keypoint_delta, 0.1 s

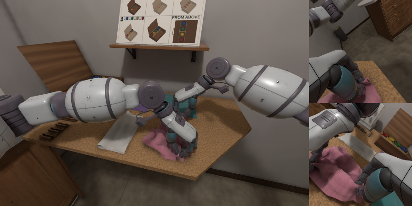R 135 362 476, 0 100 1, -99 0 14, 0, tips 22 52 151, 30 69 154, 6 66 153. L 96 407 307, 1 100 2, -95 1 31, 0, tips 23 -50 151, 30 -69 154, 6 -70 153. Base. Head 10 32. Camera 1327, 0 52 85, 100 0 0

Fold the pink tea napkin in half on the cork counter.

R500500500t501508497i499492497m500499500 L499502500500500501500500501t500493497i500508497m500504499 B500500500 E499500
